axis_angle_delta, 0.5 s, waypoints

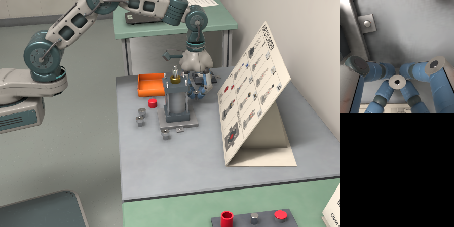R 660 -228 36, 0 0 -100, 94 35 0, 18, tips 0 -18 156, 18 0 156, 0 19 156, -19 0 156. Base. Camera 98 -1490 767, 30 81 -51, 93 -37 -4

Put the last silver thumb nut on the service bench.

position: 0.0 0.0 -0.8; rotation: -0.78 -0.35 0.52 0.4; gripper: 2.5; thumb: 0.0 -0.5 0.0; index: 0.5 0.0 0.0; middle: 0.0 0.5 0.0; ring: -0.5 0.0 0.0
base: 0.0 0.0 0.0
